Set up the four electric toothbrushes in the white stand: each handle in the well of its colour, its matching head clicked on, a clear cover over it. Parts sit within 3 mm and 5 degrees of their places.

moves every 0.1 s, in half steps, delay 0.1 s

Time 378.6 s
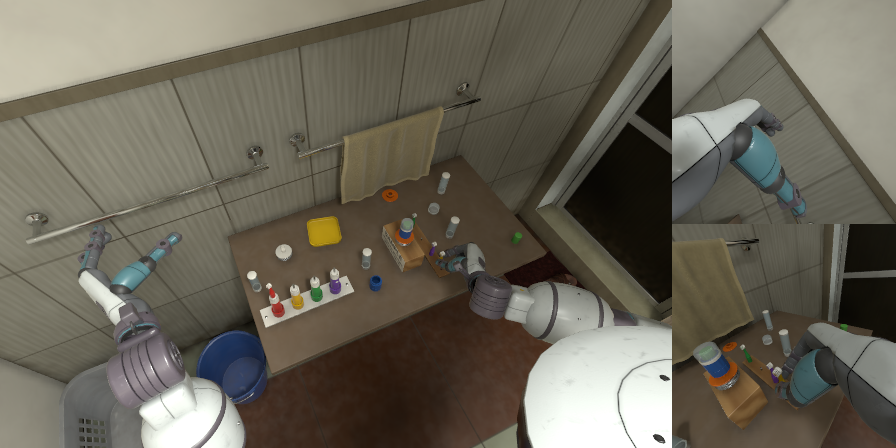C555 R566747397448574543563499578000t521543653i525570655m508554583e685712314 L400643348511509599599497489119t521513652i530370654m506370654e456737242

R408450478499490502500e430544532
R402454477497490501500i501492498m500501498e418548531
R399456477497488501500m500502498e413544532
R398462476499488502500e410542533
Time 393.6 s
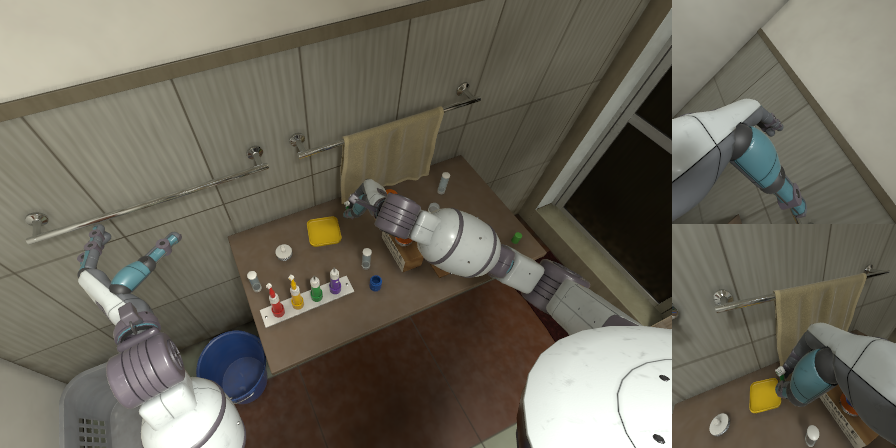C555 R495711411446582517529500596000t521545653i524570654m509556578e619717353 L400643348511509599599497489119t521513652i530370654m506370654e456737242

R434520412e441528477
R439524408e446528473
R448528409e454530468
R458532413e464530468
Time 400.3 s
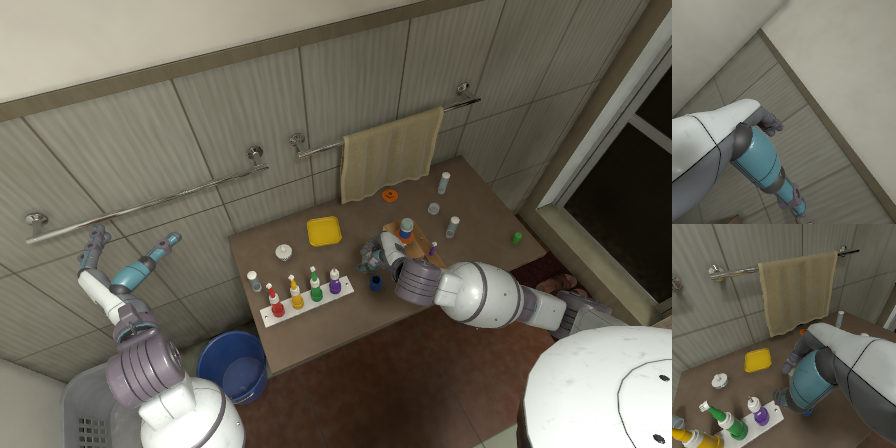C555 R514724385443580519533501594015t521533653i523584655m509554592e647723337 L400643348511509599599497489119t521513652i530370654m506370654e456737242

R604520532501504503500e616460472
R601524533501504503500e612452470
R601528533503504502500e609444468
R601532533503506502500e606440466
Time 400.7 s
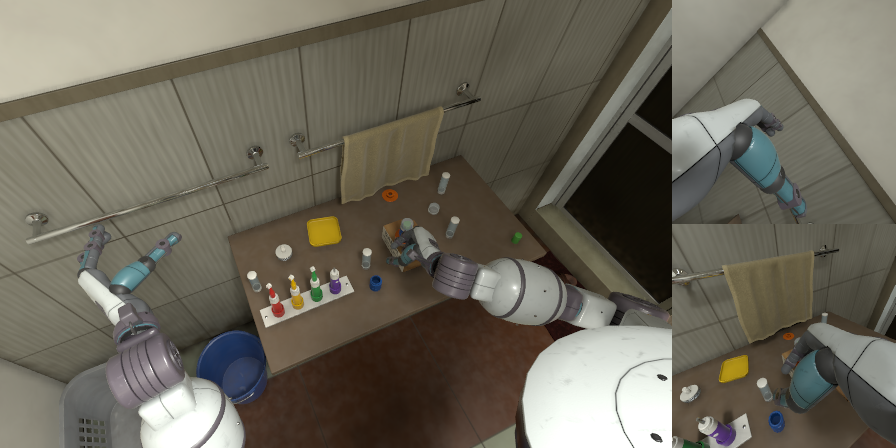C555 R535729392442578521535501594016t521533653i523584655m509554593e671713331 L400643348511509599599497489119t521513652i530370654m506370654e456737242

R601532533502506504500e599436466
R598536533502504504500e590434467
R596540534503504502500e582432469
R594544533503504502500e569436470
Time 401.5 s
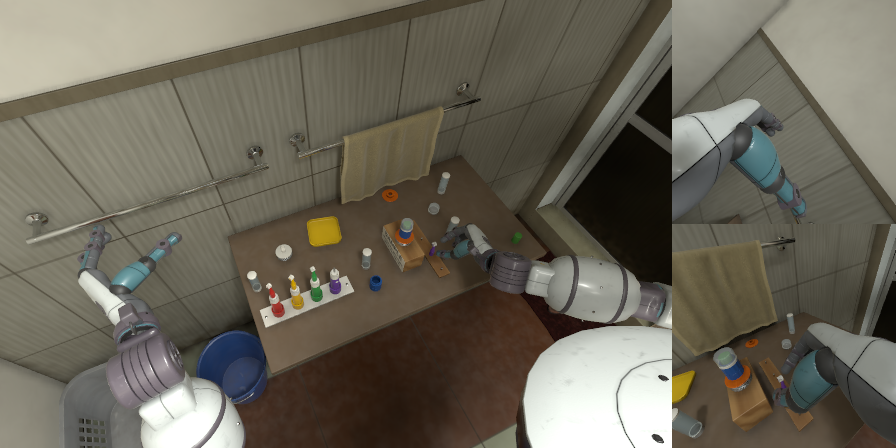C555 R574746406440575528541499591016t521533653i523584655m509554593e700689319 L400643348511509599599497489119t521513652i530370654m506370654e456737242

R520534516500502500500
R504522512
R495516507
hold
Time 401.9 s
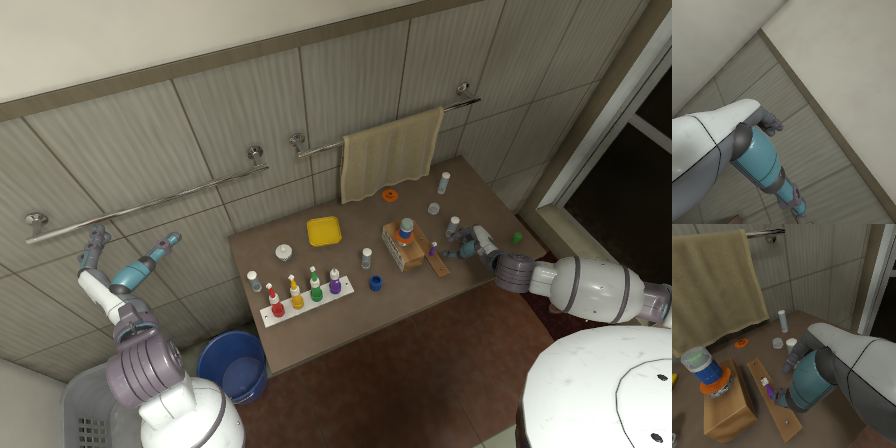C555 R577752409440575528542499591016t521533653i523584655m509554593e700691318 L400643348511509599599497489119t521513652i530370654m506370654e456737242

R497502501
hold
hold
R493510503
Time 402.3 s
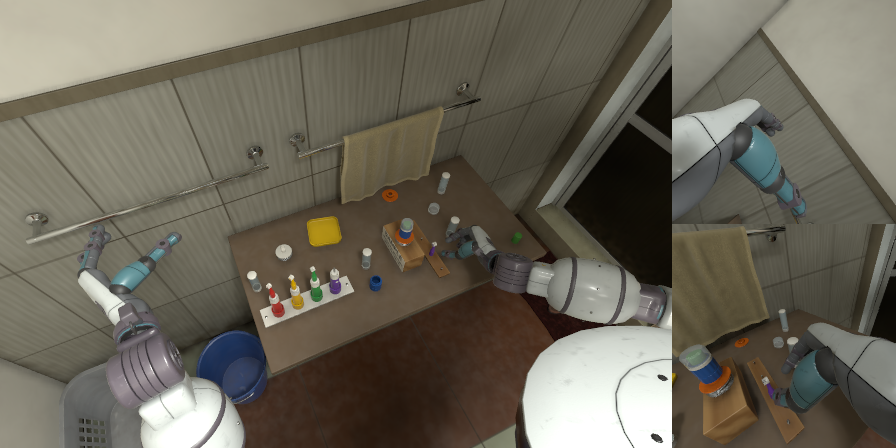C555 R577753410440575528542499591016t521533653i523584655m509554593e700691318 L400643348511509599599497489119t521513652i530370654m506370654e456737242

R484522509
R475532512
R472536512t500501500i500498500
R475534512t500505500i500495500
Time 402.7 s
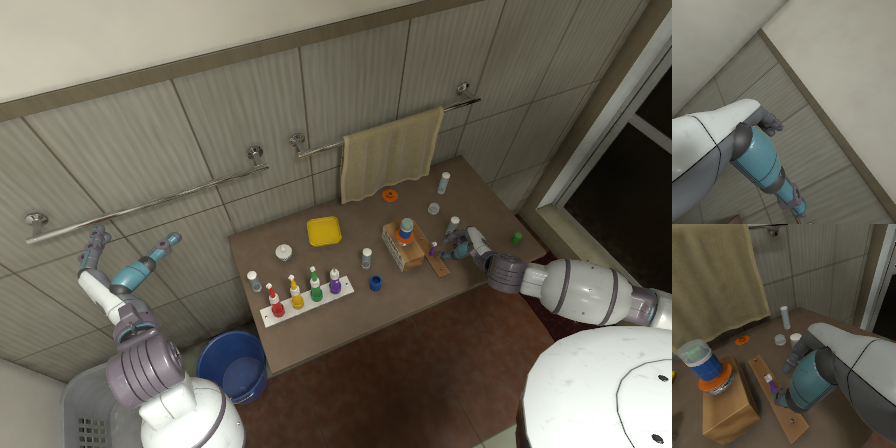C555 R573757411440575528542499591016t521533653i523584655m509554593e694699318 L400643348511509599599497489119t521513652i530370654m506370654e456737242

R479526510502500501500e474530502
R485518507t500504500i501495500e483518503
R492512504t500504500i501495500
Ri501495500
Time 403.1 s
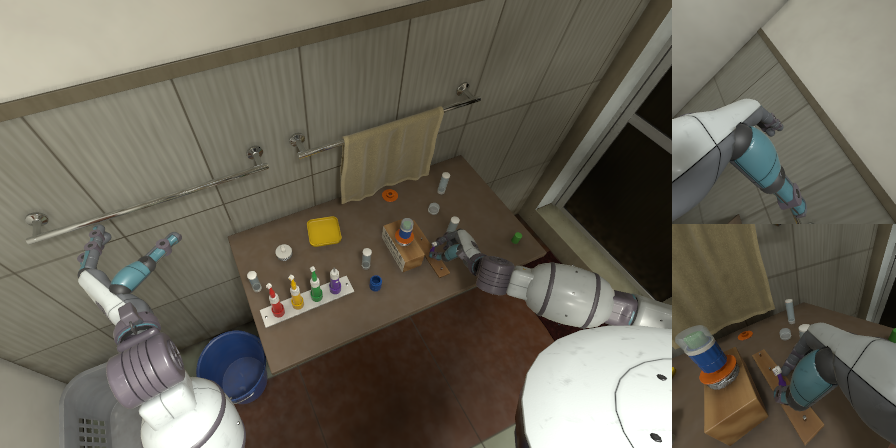C555 R569762413440575528542499591008t521538653i523578655m509554593e691703319 L400643348511509599599497489119t521513652i530370654m506370654e456738242

Rt500504500i501495500
Rt500504500i500495500
Rt500504500
Rt500504500
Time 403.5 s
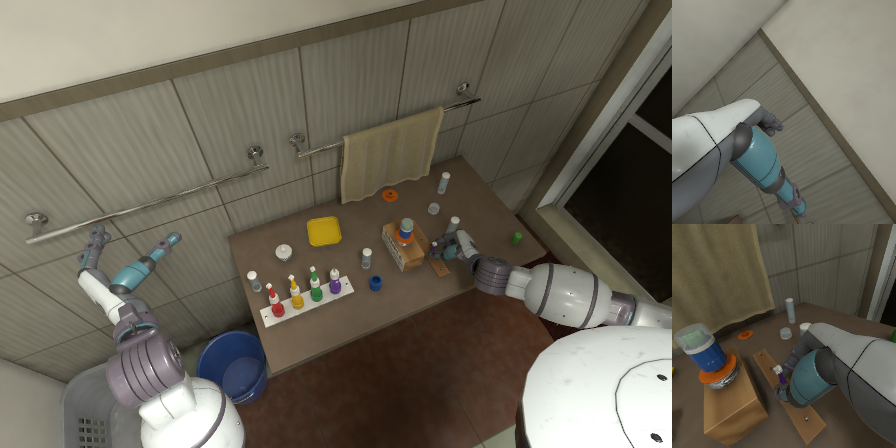C555 R568763414440575529542499591001t522542653i524572655m509554593e690704318 L400643348511509599599497489119t521513652i530370654m506370654e456738242

Rt500502499i501497499
Rt500506498i501492497m500500497
R500492500t501509497i502488496m500499496
R500482500t501510497
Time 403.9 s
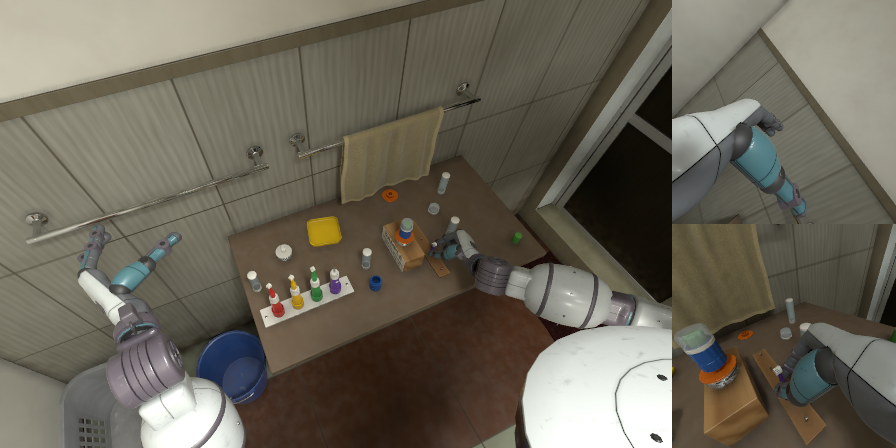C555 R568763413440575529542499591000t521543653i524570655m509554591e691703319 L400643348511509599599497489119t521513652i530370654m506370654e456738242

R500466500t502511497m500500496
R498452499t502512497i502490497m500500496
R493432495i502489496m500500496e511470520
R486422488m500500496e509468523
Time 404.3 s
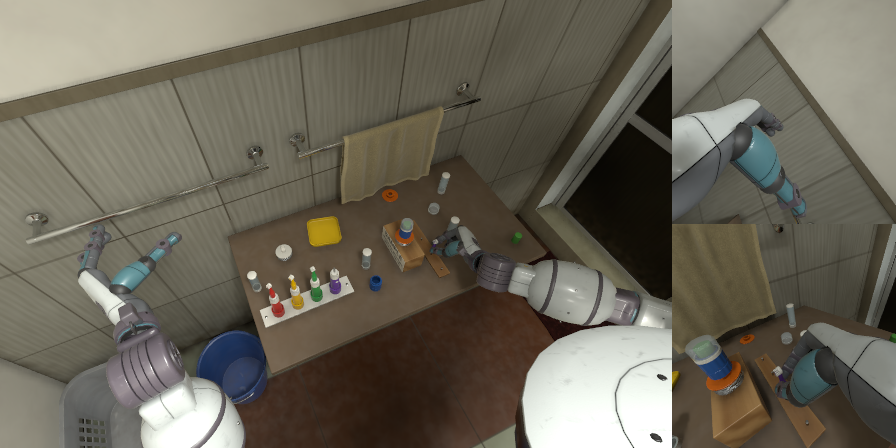C555 R568754413440574529542499591000t521544653i525570655m509554586e693699321 L400643348511509599599497489119t521513652i530370654m506370654e456738242

R474418478i502488496m500500496e500480522
R461422469t502512496m500500496e489498519
R444430457497500501500e472520520
R431436453m500501497e454538522
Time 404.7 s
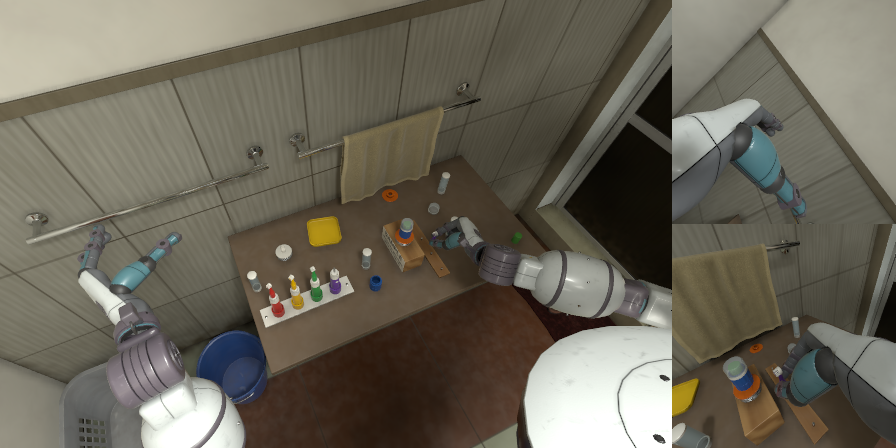C555 R562738408440574529542499591000t521544653i525570655m509554582e690698325 L400643348511509599599497489119t521513652i530370654m506370654e456737242

R420448450e438554523
R415456451e424562523
R408464454499500502500e409566523
R404470456e399566523
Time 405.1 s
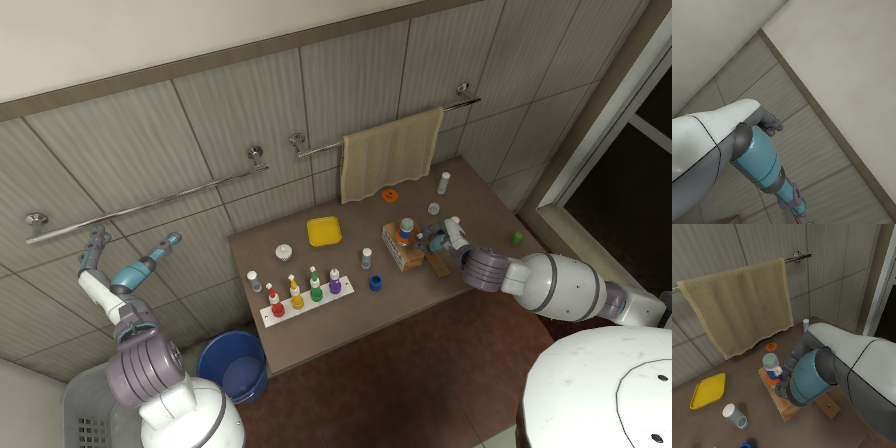C555 R546726397440574528542500591000t521544653i525570655m509555579e675711330 L400643348511509599599497489119t521513652i530370654m506370654e456737242

R400478458497500501500e390564522
R398482462e385558523
R396484468e382550521
R395490469e382544516
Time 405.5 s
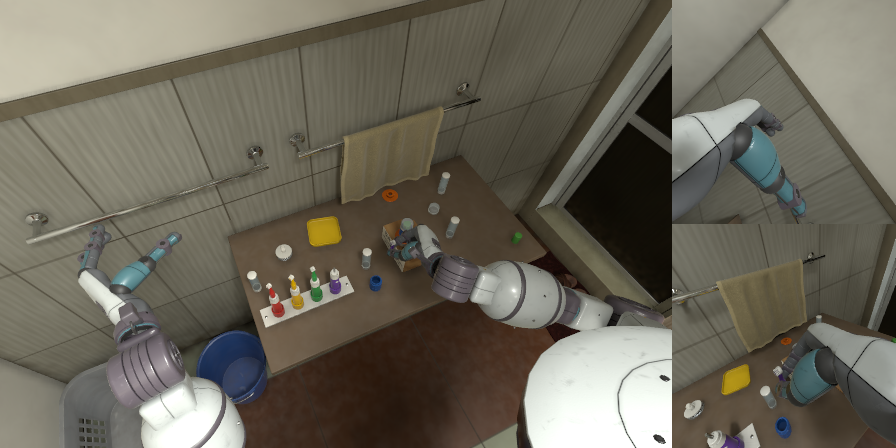C555 R522721388439574527542501591000t521544653i525570655m509555579e651723334 L400643348511509599599497489119t521513652i530370654m506370654e456737242

R395494477499498502500e383536515
R396498482e387530513
R404506488499500502500e399522509
R416506491e415514505
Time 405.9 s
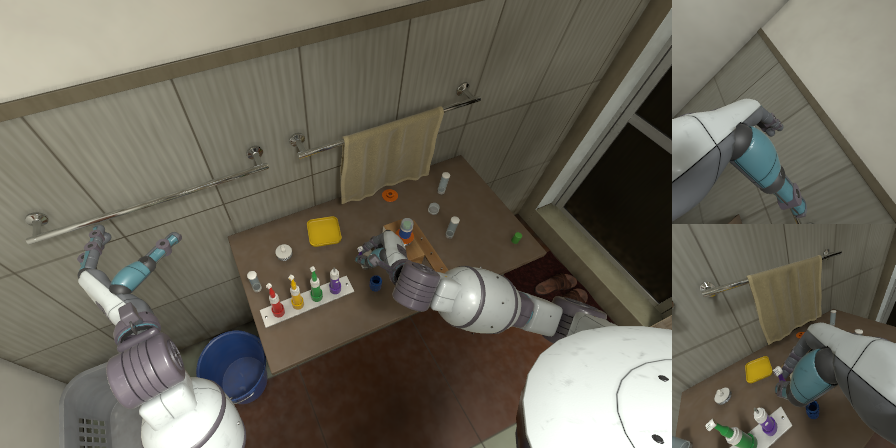C555 R503720384439574527542502591000t521544653i525570655m509555579e627730337 L400643348511509599599497489119t521513652i530370654m506370654e456738242

R437512496499500502500e440508500
R458518498e462508496
R478518500e483504496
R493516500
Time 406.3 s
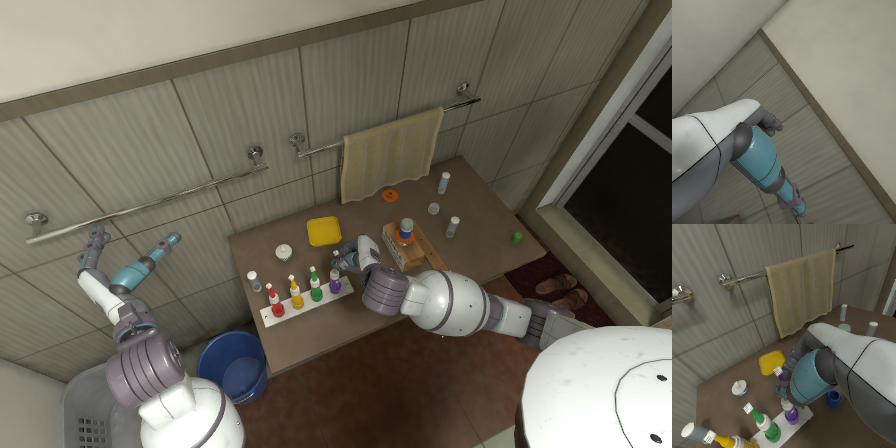C555 R490723383438574526542503591000t521544653i525570655m509555579e618731336 L400643348511509599599497489119t521513652i530370654m506370654e456737242

R499510502
hold
hold
hold
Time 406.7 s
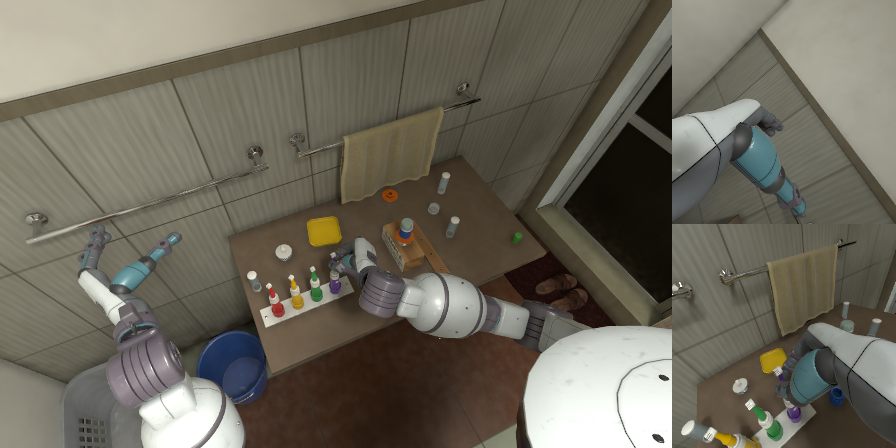C555 R490725383438574526542503591000t521544653i525570655m509555579e618732336 L400643348511509599599497489119t521513652i530370654m506370654e456737242

R500502500497500501500t503512497i501488496m500501499
R502506501494500501500
R502508501
R500510500
R498512499498500499500t503510497i502490497
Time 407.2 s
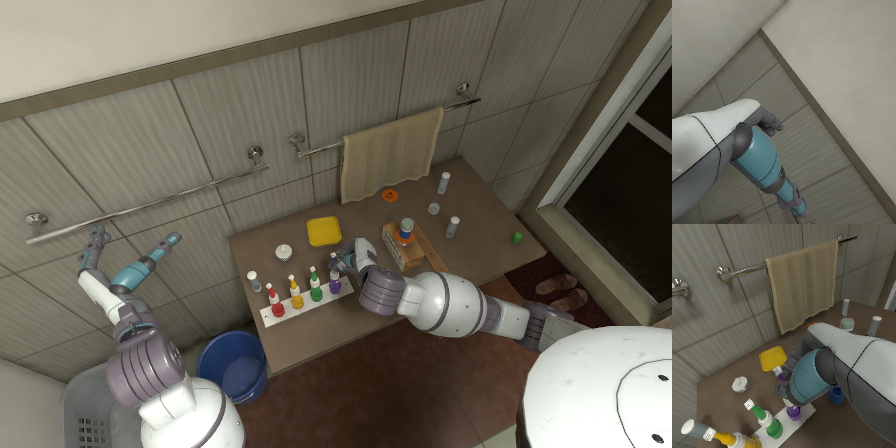C555 R490726383438574524542505591000t522544653i524570655m509556578e618732335 L400643348511509599599497489119t521513652i530370654m506370654e456737242

R498512499t502509497i501491497
R500510500t502508497i501492497
R501510498
hold
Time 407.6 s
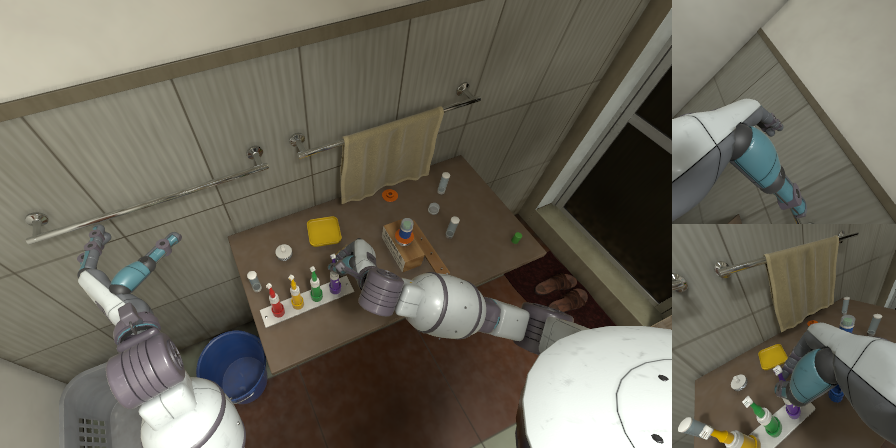C555 R490729383438575524542506591000t522544653i524570655m509556578e619733334 L400643348511509599599497489119t521513652i530370654m506370654e456737242

Rt502511497i502490497
Rt502512496i502489496
hold
Rt502514496i502486495
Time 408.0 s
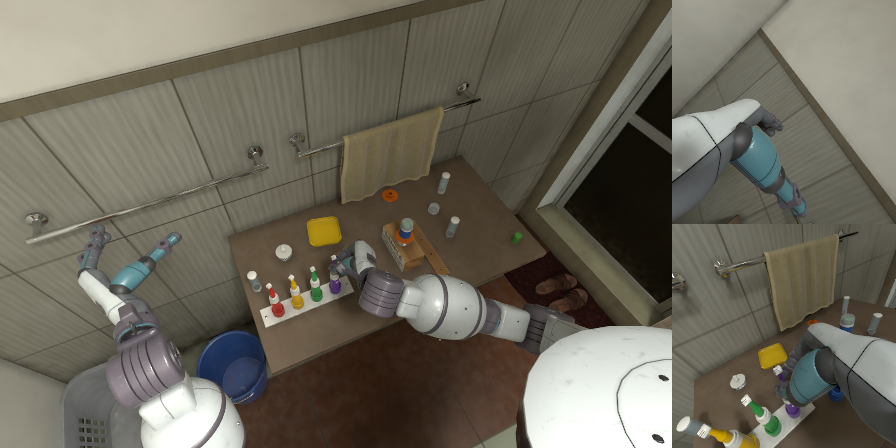C555 R490729383438575524542506591000t522544653i525570655m509556578e619733334 L400643348511509599599497489119t521513652i530370654m506370654e456737242

R500504500t503518495i503483494
R500510500t503521493i503479492
R500516500t504522492i504478491
R500522500t503522491i504477490e508500498
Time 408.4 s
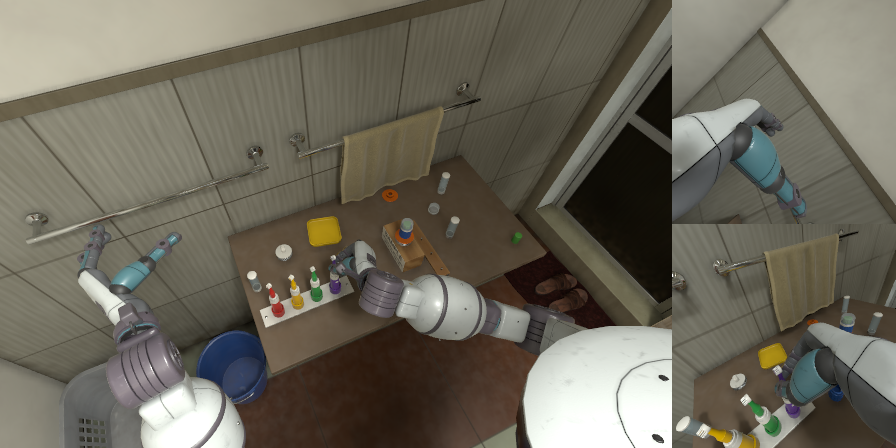C555 R490730383438575524542506591000t523545653i524570655m509556578e619733334 L400643348511509599599497489119t521513652i530370654m506370654e456737242

R500526500
R501524503
R500528500
R500532500i503478491
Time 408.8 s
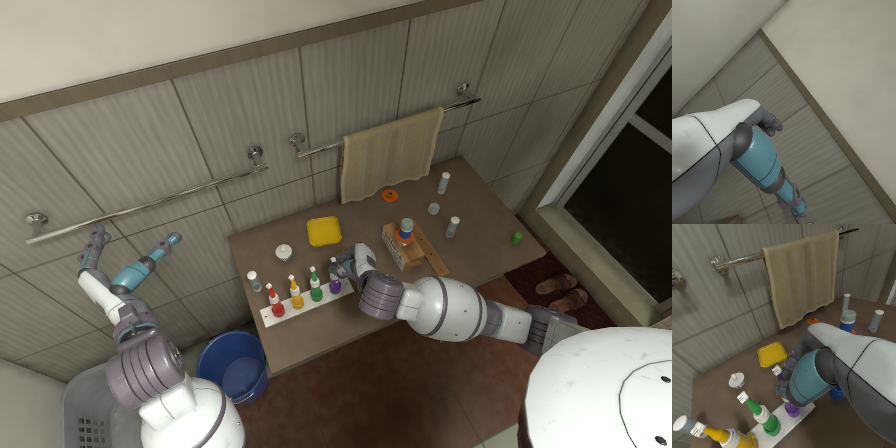C555 R490733383438574524542505591000t523544652i526569654m509556578e621733333 L400643348511509599599497489119t521513652i530370654m506370654e456737242

R497526501t501523492
R497526501
hold
R499524502
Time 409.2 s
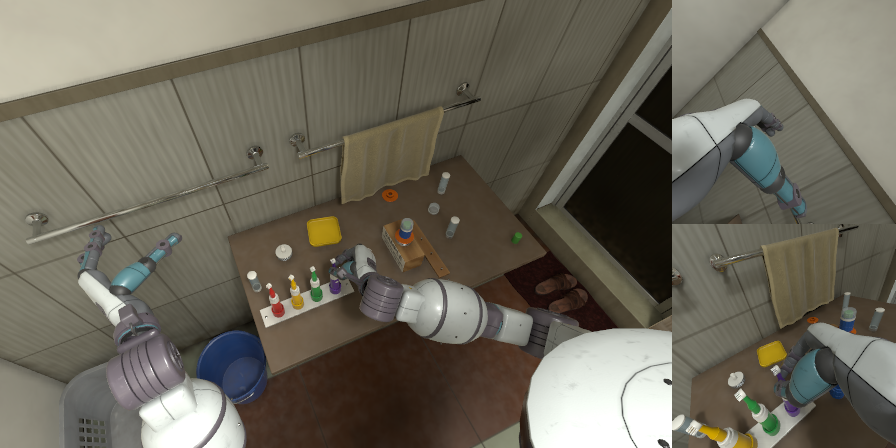C555 R490734383437574525542505591000t524544653i528569655m509556578e621733332 L401643348511509599599497489119t521513652i530370654m506370654e456737241

hold
hold
R497516501
R497508501t499520493i500480492
R496500502t499519493i500481492
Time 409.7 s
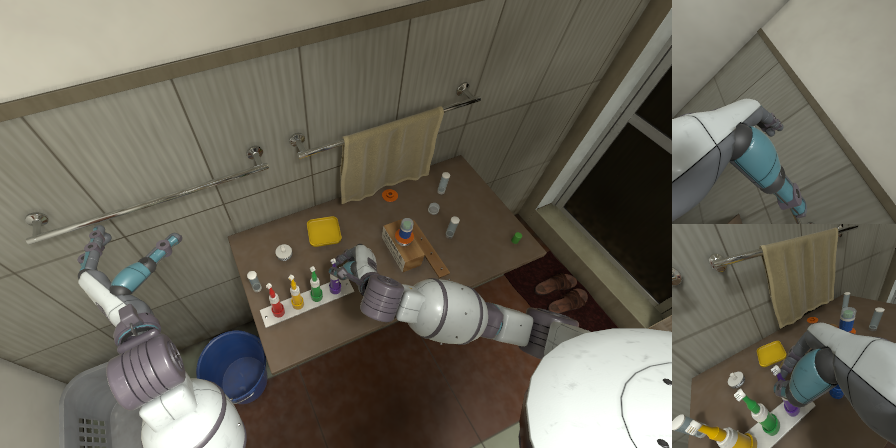C555 R490734383437574524542505591000t524544653i527569655m509556578e621734332 L400643348511509599599497489119t521513652i530370654m506370654e456738242

R497492501t500518494i501482493e496494509
R500494500
Rt503517494
R500502500i503483493
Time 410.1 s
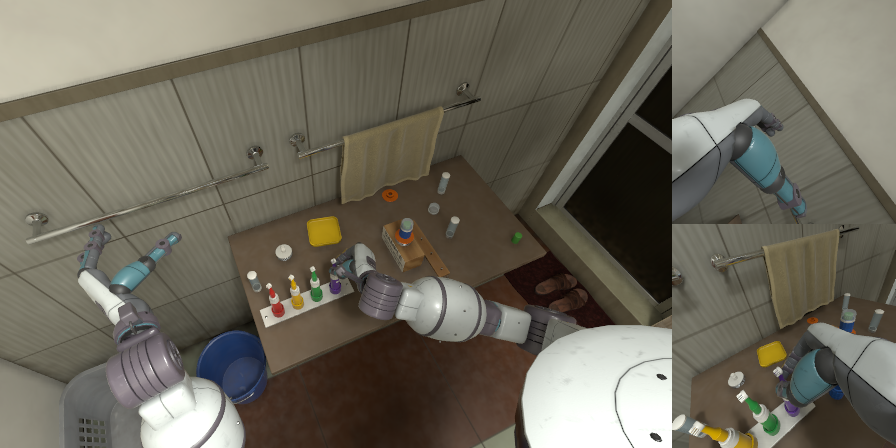C555 R490733383438575524542506591000t521544652i525569655m509556578e620733333 L400643348511509599599497489119t521513652i530370654m506370654e456737242

R500508500t503516495
hold
hold
R500504500
hold
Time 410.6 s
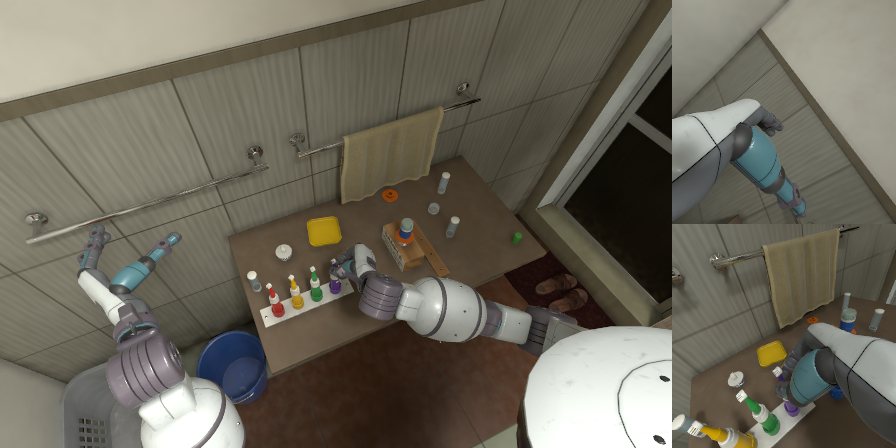C555 R490733383438575524542506591000t521544653i526569654m509556578e620733333 L400643348511509599599497489119t521513652i530370654m506370654e456737242

Rt502513496i501488496
R500502500t501504499i500496499
R500500500t500499500i500501500
hold
R500500500t500499500
R503496499t500499500i500500499
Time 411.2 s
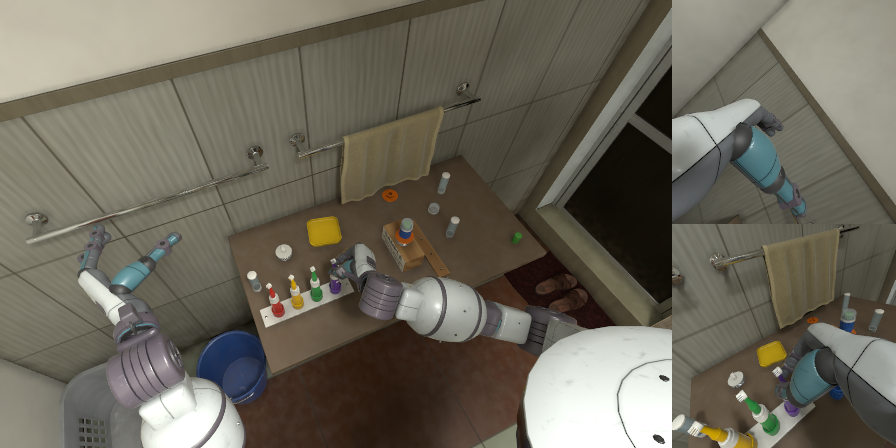C555 R490733383438575524542506591001t521542653i526571655m509556578e620733333 L400643348511509599599497489119t521513652i530370654m506370654e456737242

R509490497t500497500i500503500
R516480494t501493500i499509500m500499504
R522476493t501491500i498512500m500498508
R528478498t500493500i498509500m500499510
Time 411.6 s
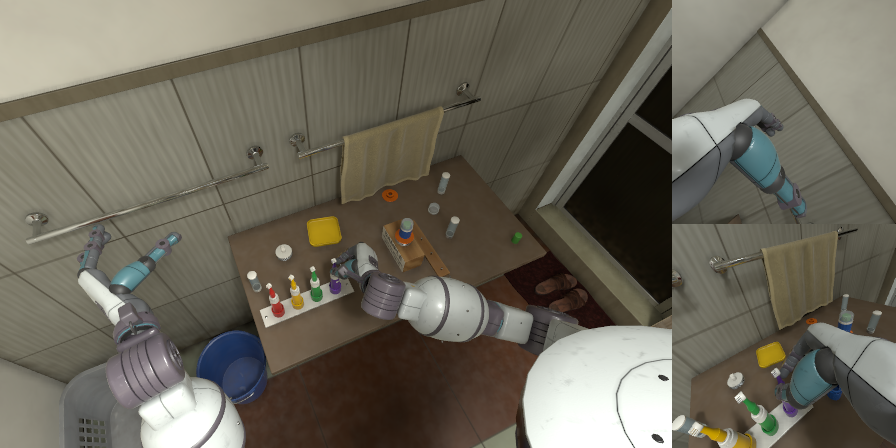C555 R492730382438575524542506591007t521538653i525576655m509555580e622733333 L400643348511509599599497489119t521513652i530370654m506370654e456737242

R535486502501500498500m500499509e532490507
R545496512m500500506e546486510
R557504522502500497500t500498500i499502500e562484506
R570514533501500496500t500495500i499505500m500501502e575480500
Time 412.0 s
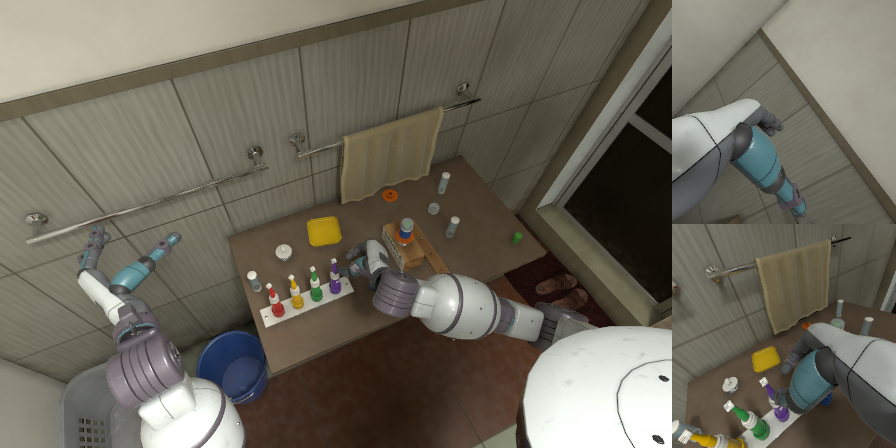C555 R500728384439575525542505591015t521533653i524583655m509554591e631730335 L400643348511509599599497489119t521513652i530370654m506370654e456738242

R578520541502500494500t500492500i498508500e582474500
R578528546503500495500m500500501e583472499
R570532546503500495500i499504500m500500501e575474496
R555532540503500495500e557478495
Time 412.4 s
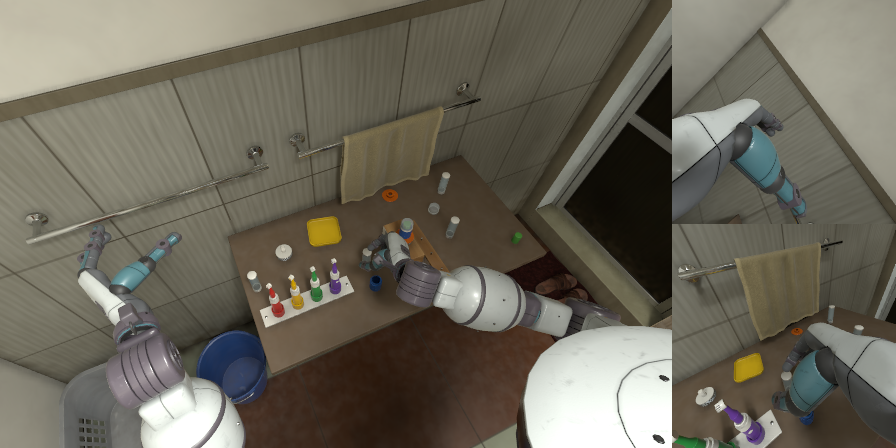C555 R516733392442577526542501591027t521525653i522591655m509554592e648725334 L400643348511509599599497489119t521513652i530370654m506370654e456737242

R540532534
R519532525501500498500
R505528518501500498500
R495524511
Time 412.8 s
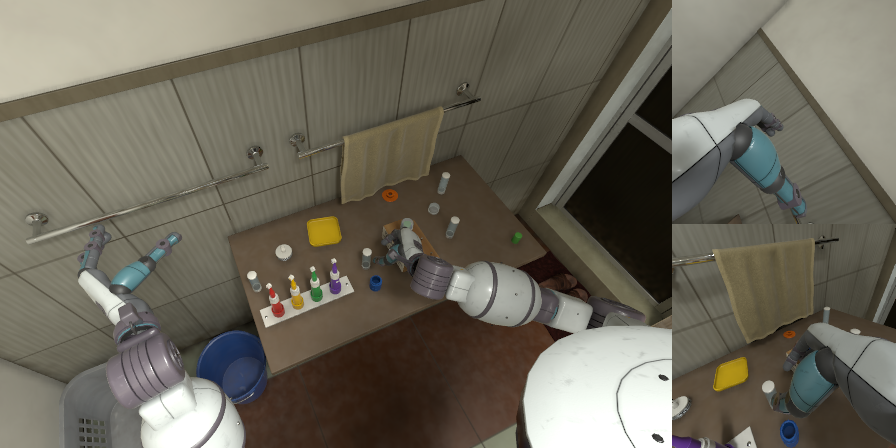C555 R523739399443578527542499591028t521525653i522591655m509555593e653723333 L400643348511509599599497489119t521513652i530370654m506370654e456737242

R491516506
R493508503
hold
hold
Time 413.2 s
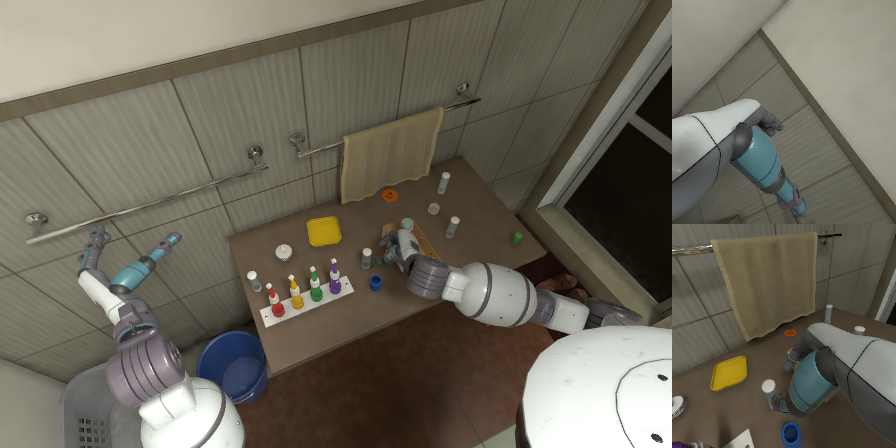C555 R522742401444578527542499591028t521525653i522591655m509555593e652724333 L400643348511509599599497489119t521513652i530370654m506370654e456737242

R493510503
R484522506e486504503
R476534510
R474536514t500502500i500498500
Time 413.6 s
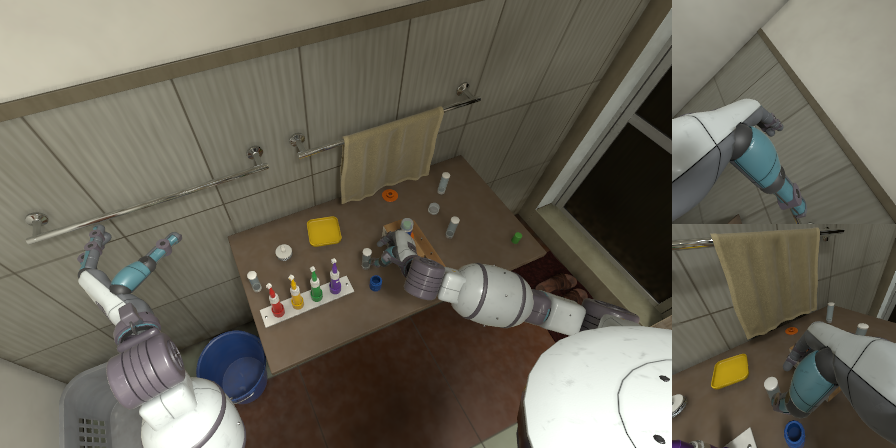C555 R519746402444578527542499591028t521525653i522591655m509555593e650725333 L400643348511509599599497489119t521513652i530370654m506370654e456737242

R475536512t500505500i500495500
R479528510
R487520505t500504500i500495500
R493512503t500503500i501495500
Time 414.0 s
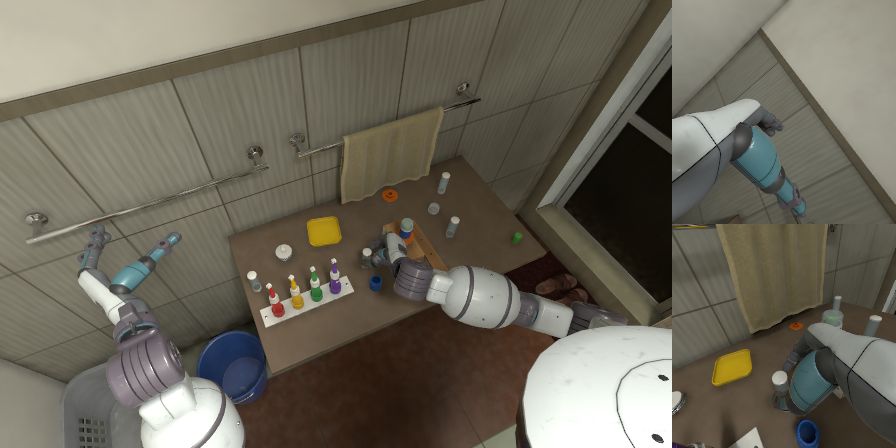C555 R514752404443578527542499591021t521529653i522587655m509555593e645727332 L400643348511509599599497489119t521513652i530370654m506370654e456737242

R499506502t500503500i501495500
Rt500503500i501495500
R500500500t500503500i500495500
Rt500503500i500495500
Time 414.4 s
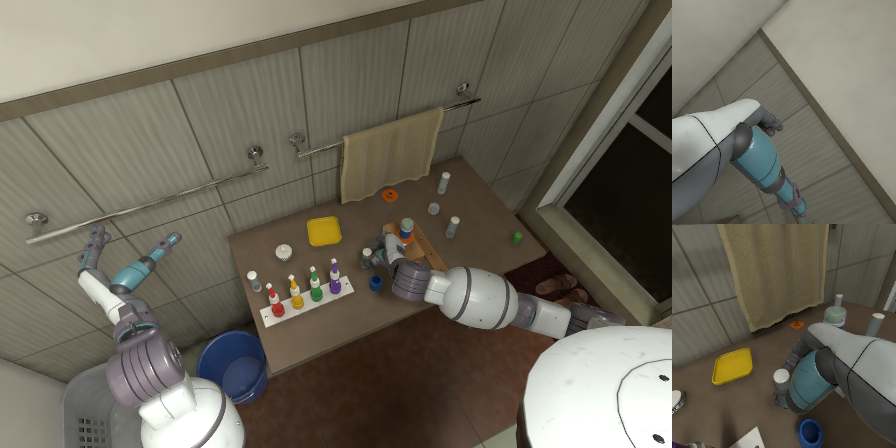C555 R514753404443578527542499591015t521532653i523581655m509555593e645728332 L400643348511509599599497489119t521513652i530370654m506370654e456737242

Rt500503500i500495500
Rt500504500i500498500
R500498500t500502500i500497499
R500492500t500505499i501494498m500500497e502494508
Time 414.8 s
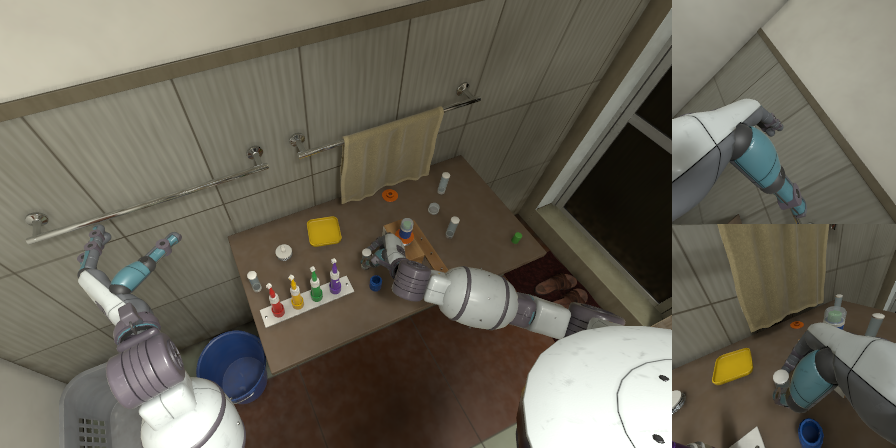C555 R514753404443578527542499591012t521534653i523579655m509555593e644728332 L400643348511509599599497489119t521513652i530370654m506370654e456737242

R500484500t501508498i502491497m500499496
R497466501i501492498
R493450500500498500500t501510498i501491498m500500496
R481432499500494500500t501509498m500500496e485486529
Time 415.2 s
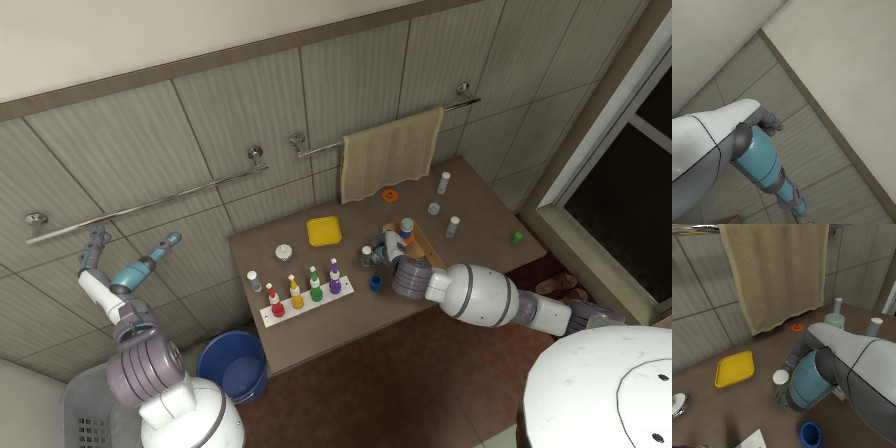C555 R514746404443578527542498591010t521535653i524577655m509554589e644726334 L400643348511509599599497489119t521513652i530370654m506370654e456737242

R469422496498492499500m500500496e477482537
R456416494498490499500m500500496e462482542
R445412492500486500500e452484542
R436414488500484500500m500500496e446484543
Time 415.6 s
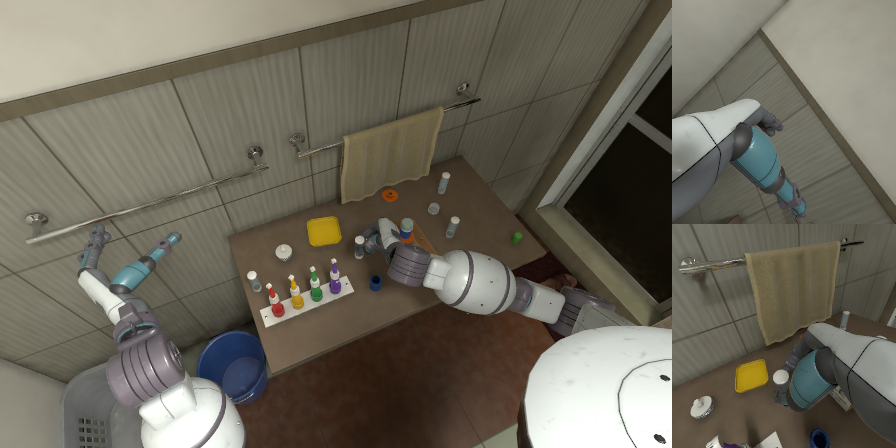C555 R505729402442578523535499594010t521535653i523577655m509554584e637723342 L400643348511509599599497489119t521513652i530370654m506370654e456737242

R432416483500482500500e442482543
R427422479500480500500m500500497e439480540
R423428474499478502500e436480536
R421432470499478502500m500501498e433480534
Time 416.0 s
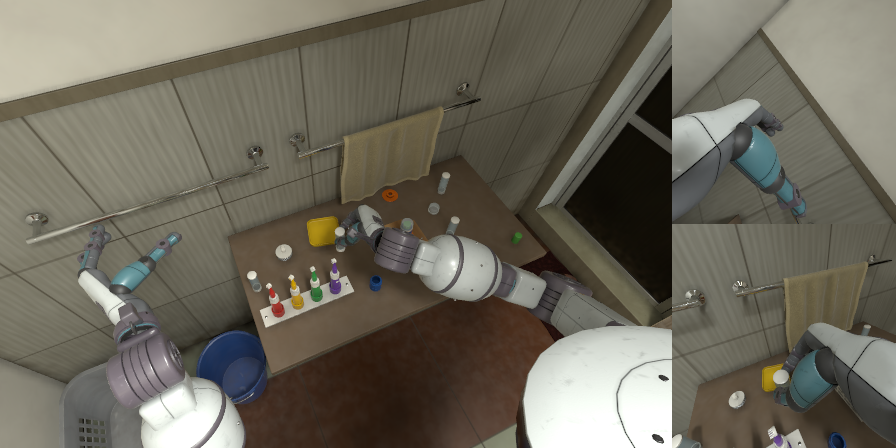C555 R490712397439578514521498598010t521535653i523577655m509554580e623719351 L400643348511509599599497489119t521513652i530370654m506370654e456737242

R420438465500476500500e433480531
R416446460500474500500e433480527
R415450454499474502500e431480523
R416460450499474502500e433482517
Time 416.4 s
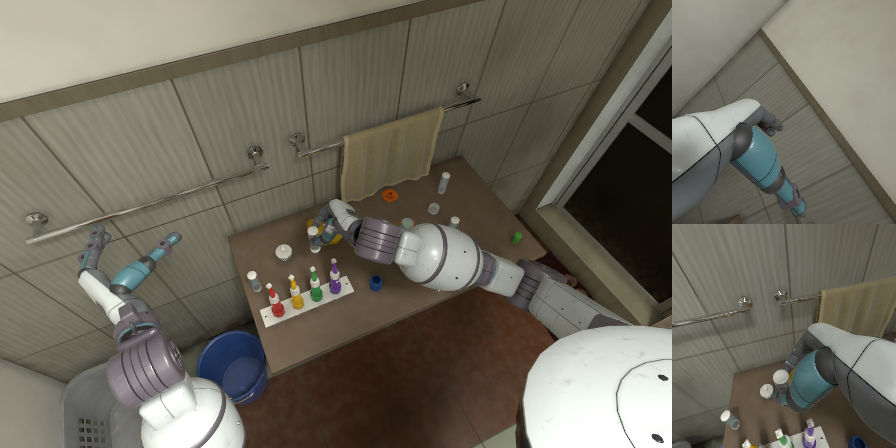C555 R472700388438578503503498600011t521535653i523577655m509555579e609714357 L400643348511509599599497489119t521513652i530370654m506370654e456737242

R417472444500474500500e436486512
R420480440502474501500e441490505
R425492439501474503500e448494501
R439504444499478502500e460500495
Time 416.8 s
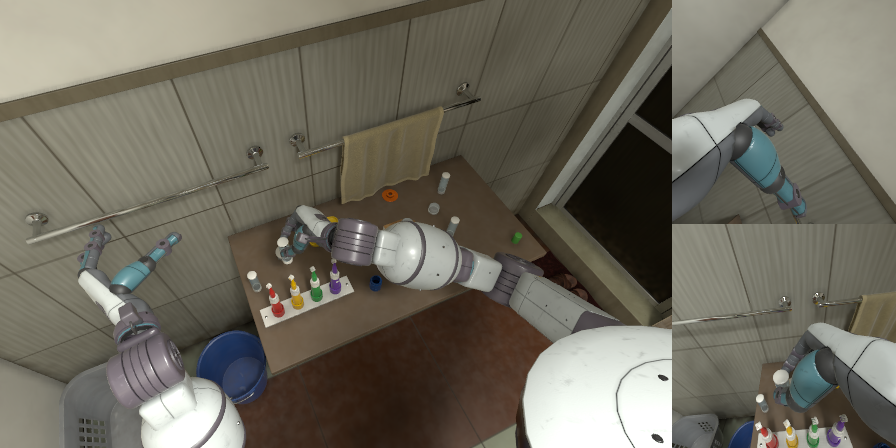C555 R456696375439579492484498599011t521535653i523577655m509555579e596712359 L400643348511509599599497489119t521513652i530370654m506370654e456737242

R452512450499482502500e470504491
R465518462499486502500
R478524473500490500500
R489522485
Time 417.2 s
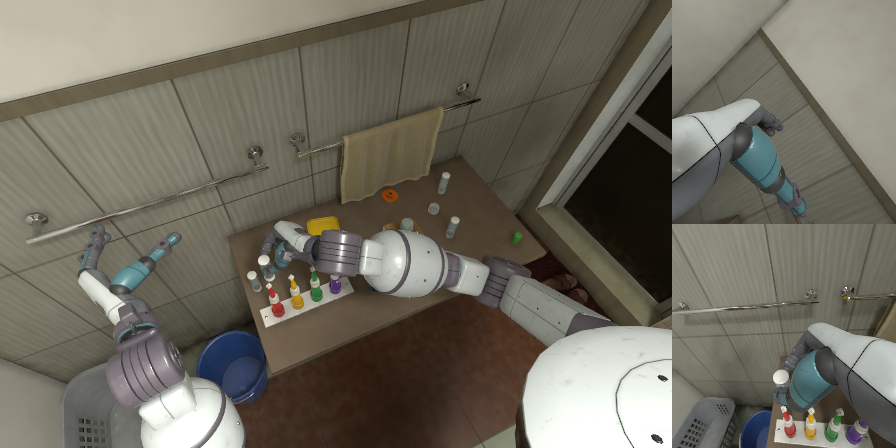C555 R447700366440579485474498596011t521535653i523577655m509555579e591713357 L400643348511509599599497489119t521513652i530370654m506370654e456737242

R496518495
hold
R500504500
hold
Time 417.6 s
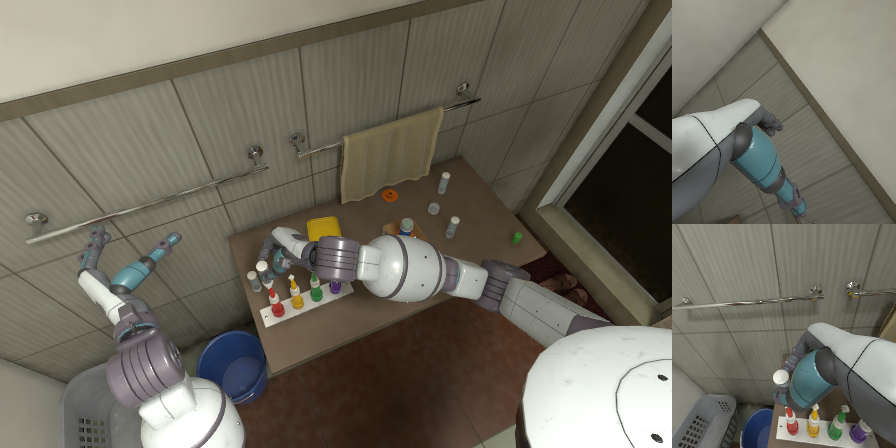C555 R447702365440579485474498596011t521535653i523577655m509555579e591714356 L400643348511509599599497489119t521513652i530370654m506370654e456737242

hold
R502508501499500502500
R503518499498500503500
R503532499
R500542500e517512490
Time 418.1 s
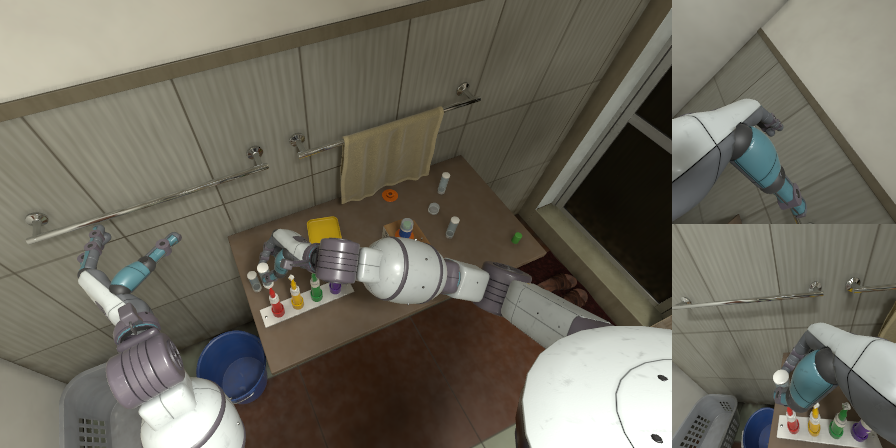C555 R447705365439578485474498596011t521535653i523577655m509555579e593716354 L400643348511509599599497489119t521513652i530370654m506370654e456737242

R500552500
R500554500
R500552500
R500546500
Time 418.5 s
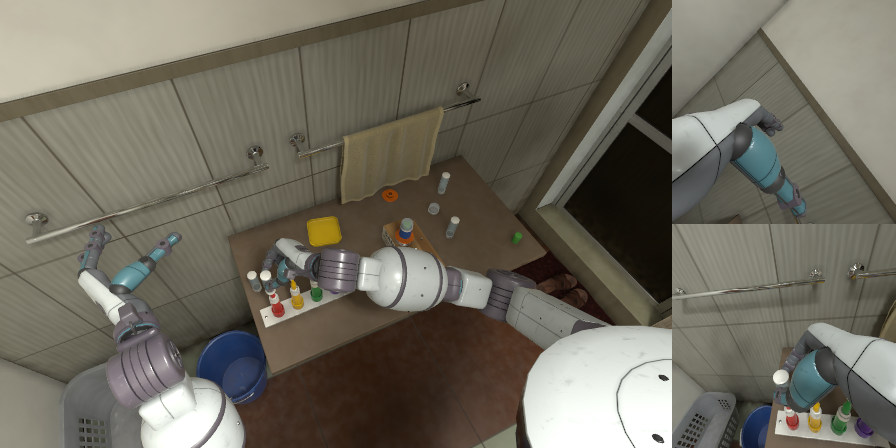C555 R447716365439578484473498596011t521535653i523577655m509555579e596720351 L400643348511509599599497489119t521513652i530370654m506370654e456737242

R500536500e511510491
R500528500e509506497
R500522500
R500518500
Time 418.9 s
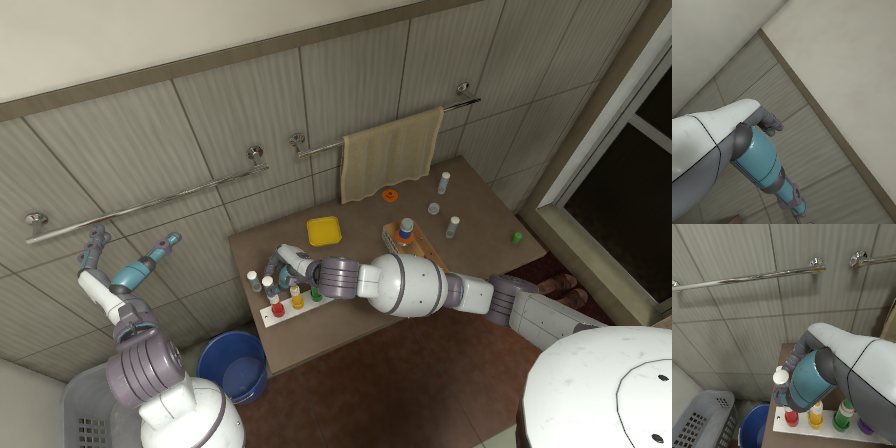C555 R447723365439577484473498596011t521535653i523577655m509555579e598722349 L400643348511509599599497489119t521513652i530370654m506370654e456738242

R500512500t502509498m500501500
R502508501
hold
hold
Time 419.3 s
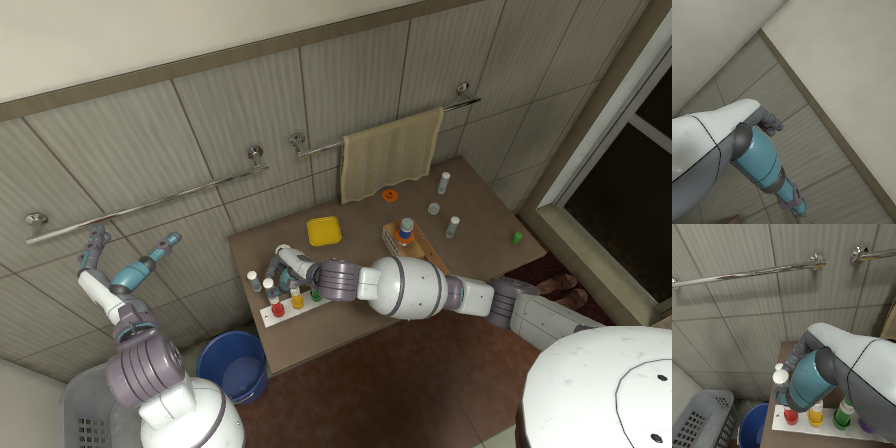C555 R447725366439577485474498596011t522535653i523577655m509556579e599723348 L400643348511509599599497489119t521513652i530370654m506370654e456737242

hold
Rt501504499i501496499
R498498499t499500500i500499500
Rt500499500i500501500
R500498500
R505494503t501499500i500501500
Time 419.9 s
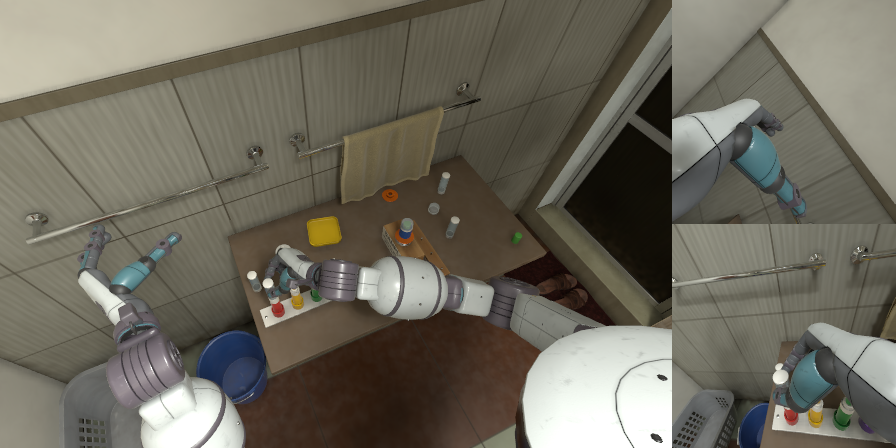C555 R447724365439577485474498596014t522533653i523579655m509556579e598723348 L400643348511509599599497489119t521513652i530370654m506370654e456738242

R509486504i500501500
R517478504t500495500i499505500m500500501
R520472506t500492500i499510500m500501504
R515468513500496500500t499491500i498511500m500498509
